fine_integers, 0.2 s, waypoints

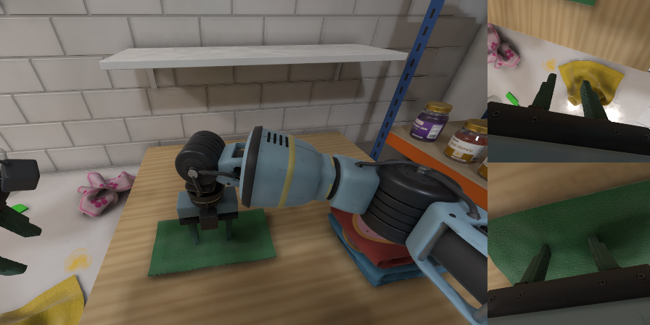R 527 11 859, 1 0 -100, 1 -100 0, 60. L 438 259 1001, 30 2 -95, -95 -3 -31, 39. Base. Head -9 34. Camera 223 -13 1259, 82 -12 -56, -15 -99 0
52733,1058,85899,-31391,-93,-119,5991,43784,25949,100126,-20814,20179,-3093,3916,0,0,0,-1507,6006

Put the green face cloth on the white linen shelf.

52734,1047,85594,-31370,-95,-86,5941,43831,25957,100092,-20819,20182,-3087,3916,1,-5,3,-1526,6013
